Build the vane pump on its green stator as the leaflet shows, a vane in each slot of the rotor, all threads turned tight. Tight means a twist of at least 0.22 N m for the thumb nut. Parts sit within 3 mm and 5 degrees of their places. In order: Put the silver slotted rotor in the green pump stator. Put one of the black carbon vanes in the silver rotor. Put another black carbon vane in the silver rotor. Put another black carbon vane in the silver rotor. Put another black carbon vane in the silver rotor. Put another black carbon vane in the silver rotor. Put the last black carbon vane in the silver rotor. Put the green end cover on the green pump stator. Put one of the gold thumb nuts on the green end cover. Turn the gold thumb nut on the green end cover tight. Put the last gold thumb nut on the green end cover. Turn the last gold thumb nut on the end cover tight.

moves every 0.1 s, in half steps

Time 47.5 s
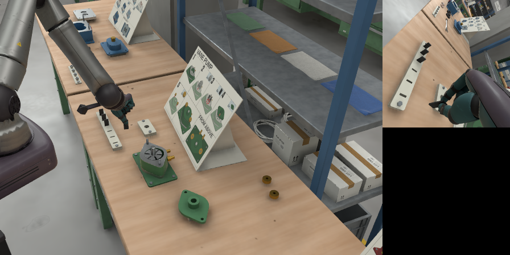C536 R444701537526595516477490597000t515539624i516554626m507543569r491541561l478539556e395580517

R599466412499528506500e569484480
R599472412499528506500e573492478
R599480410499528504500e574500481
R599488410499528504500e578508481
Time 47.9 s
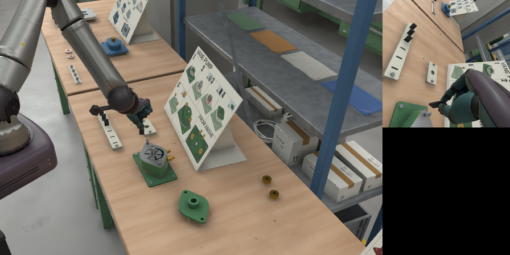C536 R462696521526596511495490599000t515539624i516554626m507543569r491541561l478539556e406578514

R599496412499526504500e578516483
R591504419499524504500e578524485
R570518435499520504500
R544532459
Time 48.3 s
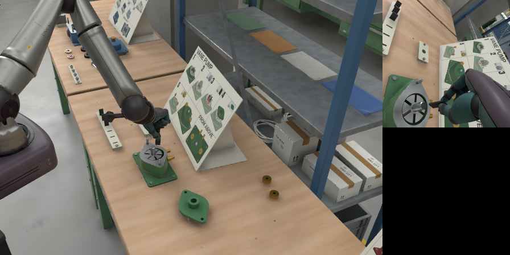C536 R476697508524597507508491599000t515539624i516554626m507543569r491541561l478539556e419582511

R520536479
R505526493
hold
hold
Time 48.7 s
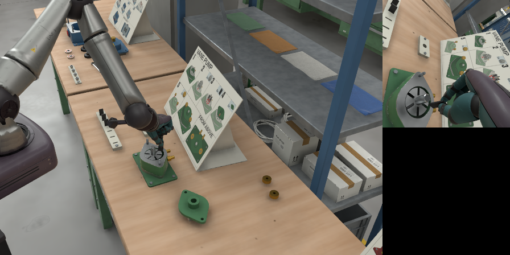C536 R477701507524597507510491599000t515539624i516554626m507543569r491541561l478539556e423586511

hold
hold
R498504498499500506500
R498510498498500512500
R498514498498500514500
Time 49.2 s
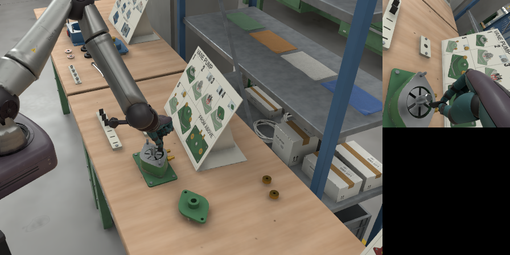C536 R477702507522597506510491599000t515539624i516554626m507543569r491541561l478539556e424586511

R498516498498500512500
R498516500
R498516498
R498520500
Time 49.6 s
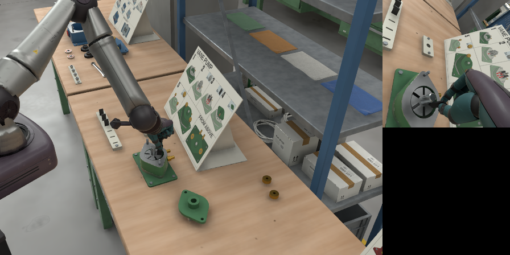C536 R477705507517598505511493599000t515539624i516554626m507543569r491541561l478539556e426588511

R496524497
R496530497
R498532498t501503499m500501499r499501499l501501499
R498526500
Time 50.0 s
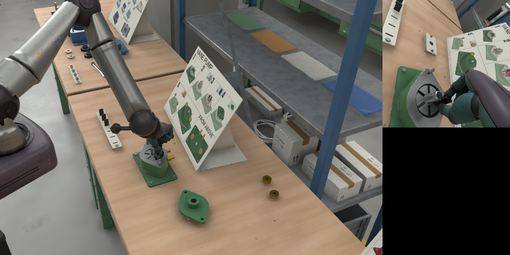C536 R476710507517598505510493599000t515539624i516554626m507544569r490541561l479540555e428592512

hold
hold
hold
R500492498
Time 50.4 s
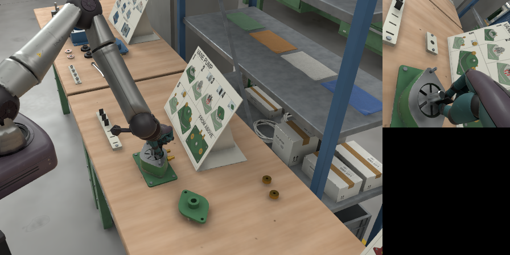C536 R476711507517598505511493599000t515539624i516554626m507544568r490541560l479540555e428593512

R501484496
R501474496e486482500
R498464498
R493448503500498500500
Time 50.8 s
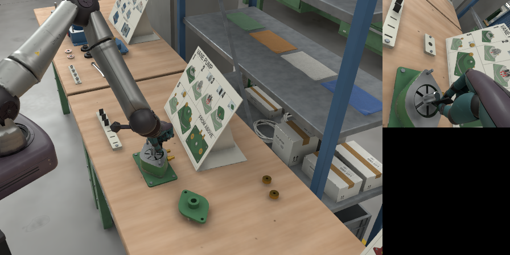C536 R476707507517598505511493599000t515539624i516554626m507544568r490541560l479540555e427591512

R484438509500496500500
R461446524502486498500
R432464541504478499500e448462505
R408482559506470499500e443478512
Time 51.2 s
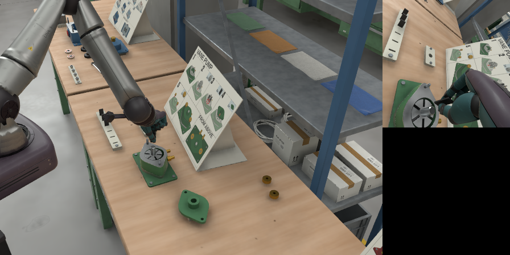C536 R469699511517598508502492600000t515539624i516554626m507544568r490541560l479540555e420583511

R395496569508464499500e440488520
R388512572508462499500
R388526572509462497500
R393542569509464497500
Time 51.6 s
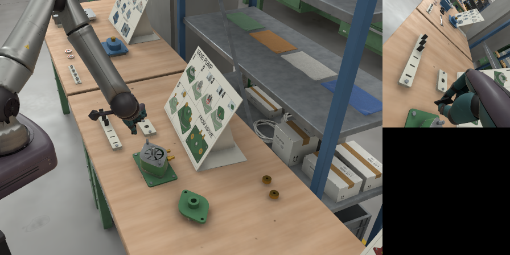C536 R452701524516598516481487597000t515539624i516554626m507544568r490541560l479540555e411582514

R397552565507466497500e458540533
R404560560506468499500e461550536
R415564554506472499500e466556535
R441562538506480499500
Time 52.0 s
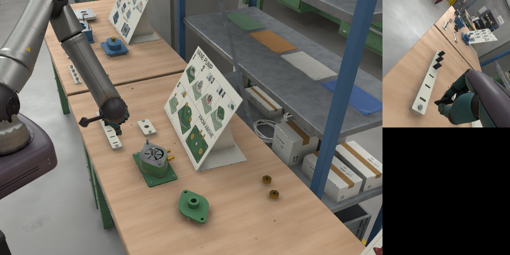C536 R436711535513597521464485592000t515539624i516554626m507544568r490541560l479540555e404589520

R466556520
R485538505502494500500
hold
R498506498
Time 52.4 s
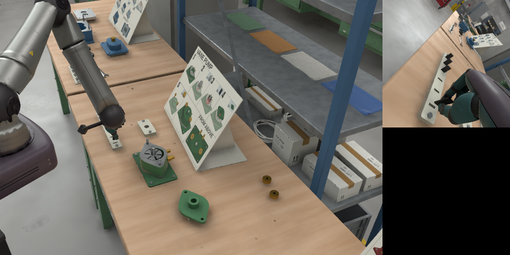C536 R433717537513597523461484591000t515539624i516554626m507544568r490541560l479540555e404595523

hold
hold
R494500513500500498500
R485500526498500498500
R479500541499500496500
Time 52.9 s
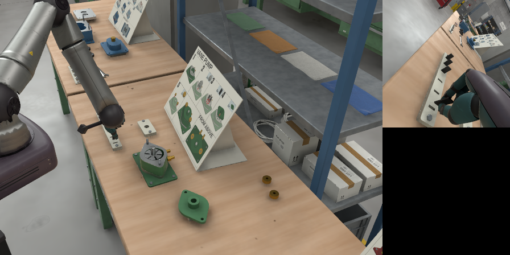C536 R432718539513597523460484590000t515539624i516554626m507544568r490541560l479540555e402595523

R478502543497500495500
R482506535
R488508524
R492508511
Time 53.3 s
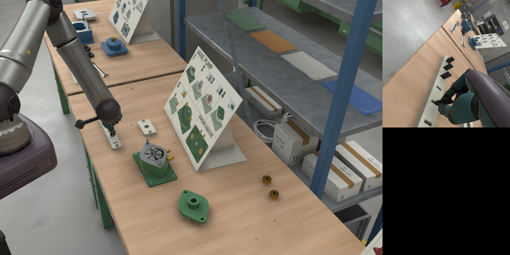C536 R429719545515597521460486591000t515539624i516554626m507544568r490541560l479540555e398594523

hold
hold
hold
R500502498
R502506498
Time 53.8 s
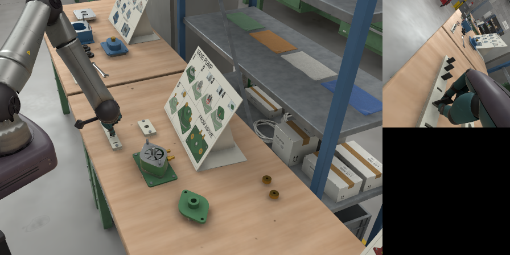C536 R429720546515597521460486591000t515539624i516554626m507544568r490541560l479540555e398595524

R502510498
R500510498
R500512498500502498500
R498510498
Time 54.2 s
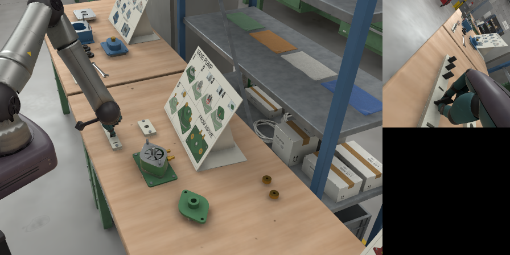C536 R429721546515597521460486591000t515539624i516554626m507544568r490541560l479540555e398597524

R500510498
R500504498
hold
hold
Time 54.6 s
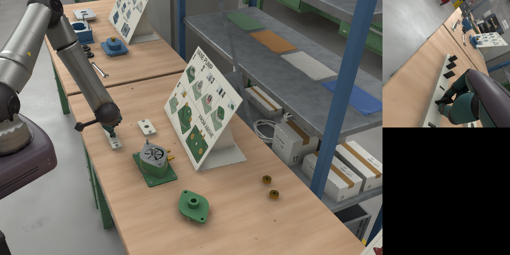C536 R429722546516596521461487591000t515539624i516554626m507544568r490541560l479540555e398597524

R500502498t500501500i500497499
R500498498t500499500i500499500
R496492497501498494500t500498500i500502500e484498501
R495484495502498488500t500496500i500504500e469490501
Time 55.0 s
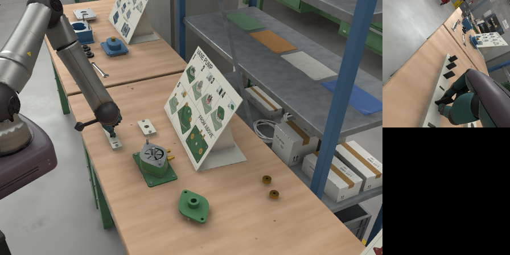C536 R429722546517596521461487591000t515538624i516555626m507544568r490541560l479540555e397597524

R493478495501498484500t500493500i499508499m500500502r500500501l500500501
R493478495501498484500t500495500i499506499m500499503r500500502l500499502
R495484495i499504500m500499504l500498503
Rm500499503r500500502
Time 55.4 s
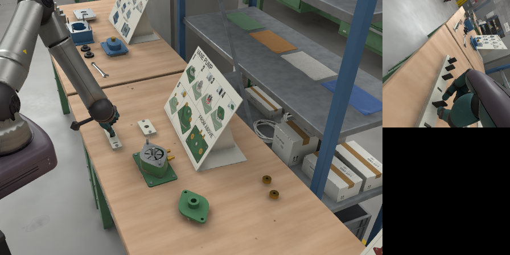C536 R428719545524595521459490590005t515532624i515562625m507543571r490541562l478539557e392595524

Rm500500502r500500502l500500502
Ri500499500m500500502r500500502
Ri500499500r500500502l501500502
Rl501500501
Rt500504501i501494500r500499501
Rr500499501
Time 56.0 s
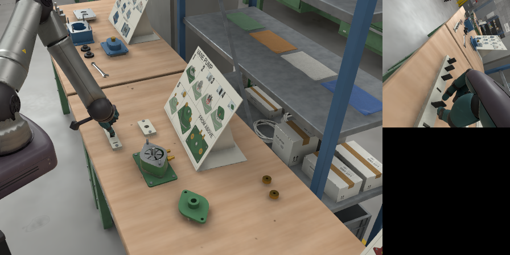C536 R428718545525594521458490590004t515533624i515561626m507543574r490541565l479539560e391594524

Rt500504500i501494500
Rt500506500i501494500
Rt500506500i501494500
Rt500505500
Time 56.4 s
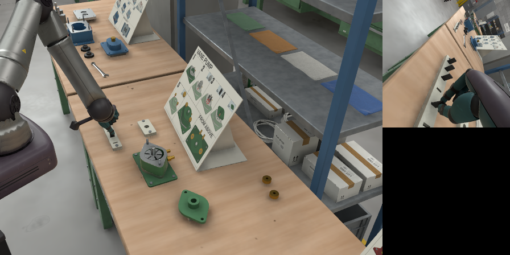C536 R428718545525594521458490590000t515538625i517554626m507543574r490540566l479539560e391594524

R500494498t500504498i500494498m500500499
R500484498t501505498m500500497r500500497l500500498
R503468496i501494498l500500497
R505452495500502500500t501505498m500500497r500500497
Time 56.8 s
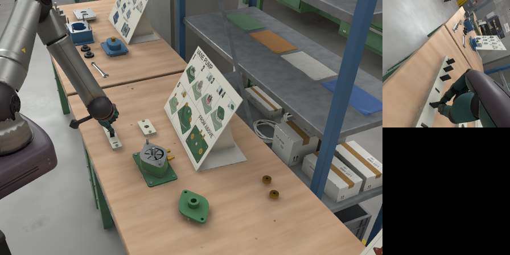C536 R428716545525594521458490590000t515538625i516553626m507543572r490540564l479539558e391592523

R519444485500506500500m500500497r500501498l500501498
R542442467500514502500
R566442447499520504500e533456475
R585442432499526504500e545460473
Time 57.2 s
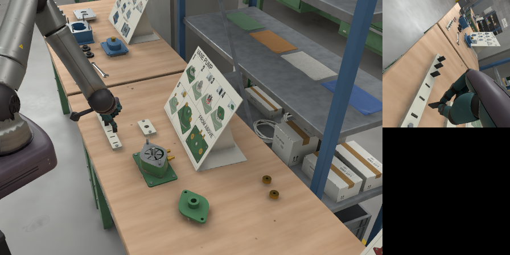C536 R434707541526595520464490593000t515538624i517553626m507543569r490541562l478540556e393584519

R594444425499528504500e552462470
R601448420499530504500e558466470
R604454419499532506500m500501499r500500499l501500499e564474469
R606462417499532506500e566484473
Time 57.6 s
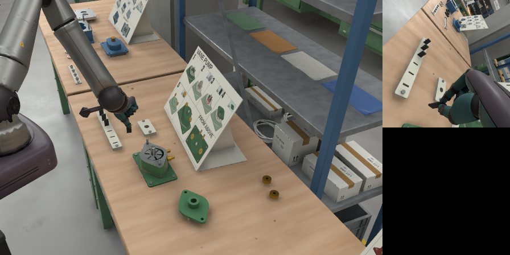C536 R450699529526595515480490598000t515538624i517553626m507543569r490541562l478540556e402578514

R608474415499534506500
R611484414499534504500
R606494417499532504500
R599502422499530504500e574522483
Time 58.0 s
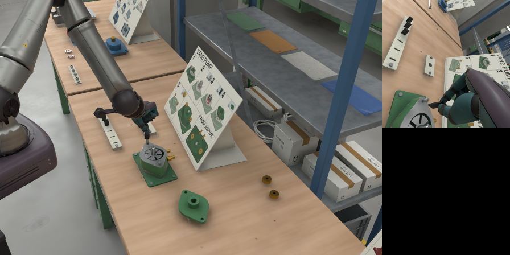C536 R467696515525596510499490599000t515538624i517553626m507544568r490541561l479540555e414577510

R578516437499524504500e563532491
R548532460
R522536479
R508526491
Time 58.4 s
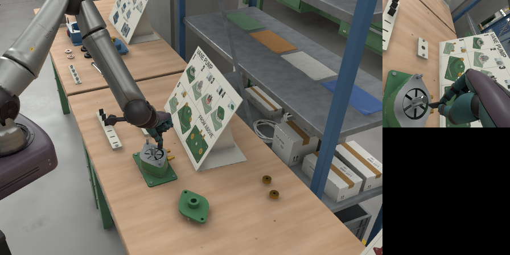C536 R477699507524597507510490599000t515538624i517553626m507544568r490541561l479540555e423583509

hold
hold
hold
hold
R496506499502506500500
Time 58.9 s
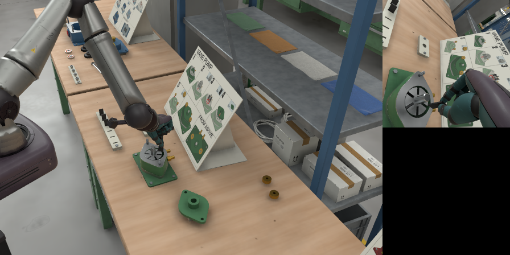C536 R478701507525597507510490599000t515538624i517553626m507544568r490541561l479540555e424584510

R496514499504512501500
R494518499504514503500
R496518499504512503500
R496518499
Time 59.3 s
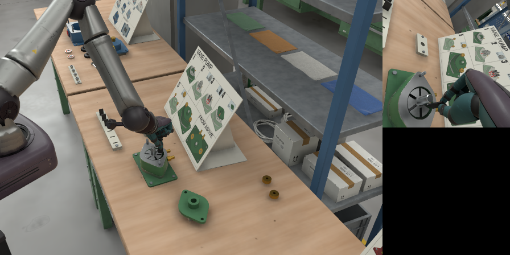C536 R477703507524597507516489598000t515538624i517553626m507544568r490541561l479540555e425586510

R498518500
R498520500
R496522499
R496528497
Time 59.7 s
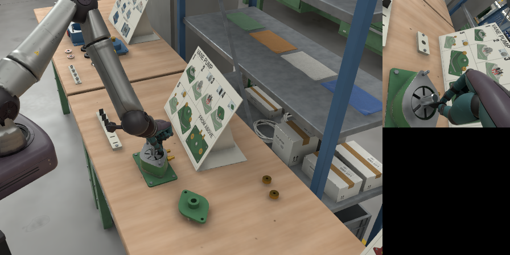C536 R477707507524597507518488598000t515538624i517553626m507544568r490541561l479540555e426589511

R496530497
R498524498
hold
hold
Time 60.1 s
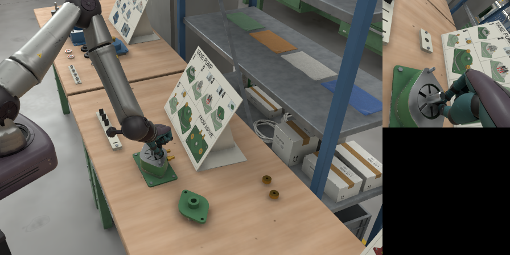C536 R476711507524597507518488598000t515538624i517553626m507544568r490541561l479540555e428592512

hold
Rt501504499i500497499
Rt501501500i500499500
Rt500499500i500501500
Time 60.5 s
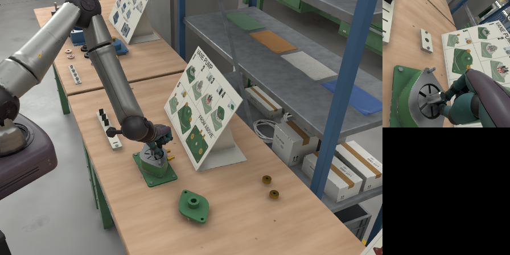C536 R476711507524597507518488598000t515538624i516554626m507544568r490541561l479540555e428592512

Rt500496500i500503500
Rt500494500i500505499
Rt501491500i499511499m500500503r500500502l500500502
Rt501491500m500499504r500499503
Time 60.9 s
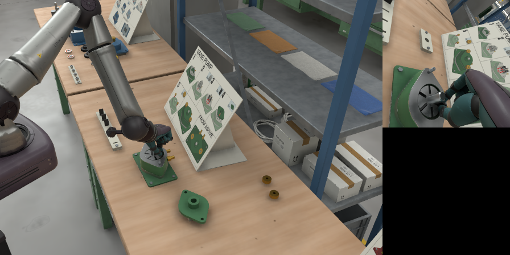C536 R476711507524597507518488598001t514535623i516558626m507544569r490541561l479540555e428592512

Rt501491501i499505500m500500502r500499503
R500498498t501492501i499500500m499500502r500500502l500500502
R498480498m499500502r500500502
R496460499t501494502i500499500e478468498
